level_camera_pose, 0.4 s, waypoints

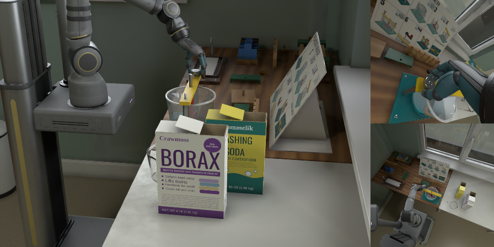R 26 645 1800, -1 100 0, 77 1 -63, 30, tips 12 17 104, 18 59 105, 3 60 105. Base. Camera 821, -1 42 91, 100 1 0
R506661700499600500577501437030t500500500i500500500m500500500 B500500500

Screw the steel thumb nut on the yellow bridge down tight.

R506661700500600499597500525029t501501500i499501500m500499500
